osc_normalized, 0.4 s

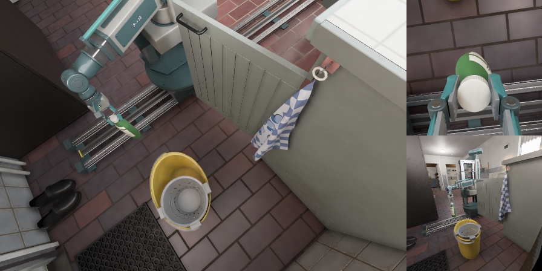R 257 -481 438, 30 -2 -95, -9 -100 0, 32. Base. Camera 826 -311 1173, -32 12 -94, 61 79 -10

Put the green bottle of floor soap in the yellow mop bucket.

[0.540, 0.062, 0.162, 0.004, -0.005, 0.440, 1.00, 0.000, 0.000, 0.000]
